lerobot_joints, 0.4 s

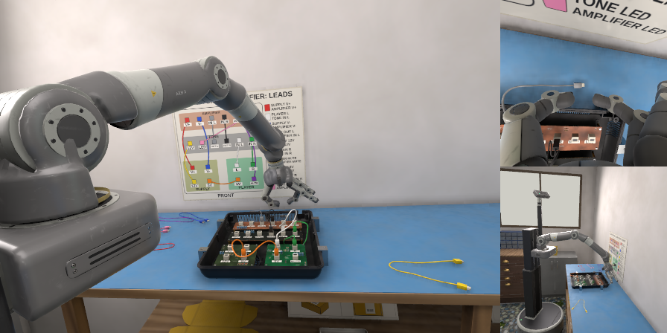R joints -3 71 -5 55 -6 46 49, 856 11 61, 27 -1 -96, 44 -89 13, 29, tips 0 -27 158, 30 125 157, 0 25 160, -30 125 157. Torso joints 886. Base. Camera -128 -424 437, 85 50 -19, 49 -87 -8
{"j1.pos": -3.3, "j2.pos": 70.7, "j3.pos": -4.8, "j4.pos": 54.7, "j5.pos": -6.3, "j6.pos": 45.7, "j7.pos": 49.0, "grip.pos": 19, "thumb_x.pos": 0.0, "thumb_y.pos": -27.2, "thumb_z.pos": 157.8, "index_x.pos": 30.3, "index_y.pos": 124.6, "index_z.pos": 156.9, "middle_x.pos": 0.0, "middle_y.pos": 24.9, "middle_z.pos": 159.9, "ring_x.pos": -30.3, "ring_y.pos": 124.7, "ring_z.pos": 157.0, "t1.pos": 885.6, "forward.pos": 0.0, "left.pos": 0.0, "turn_left.pos": 0.0}

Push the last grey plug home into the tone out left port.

{"j1.pos": -3.2, "j2.pos": 72.0, "j3.pos": -4.7, "j4.pos": 54.2, "j5.pos": -6.0, "j6.pos": 44.4, "j7.pos": 49.3, "grip.pos": 19, "thumb_x.pos": 0.0, "thumb_y.pos": -27.7, "thumb_z.pos": 158.3, "index_x.pos": 30.3, "index_y.pos": 125.1, "index_z.pos": 156.7, "middle_x.pos": 0.0, "middle_y.pos": 24.8, "middle_z.pos": 160.0, "ring_x.pos": -30.3, "ring_y.pos": 125.0, "ring_z.pos": 157.2, "t1.pos": 885.6, "forward.pos": 0.0, "left.pos": 0.0, "turn_left.pos": 0.0}
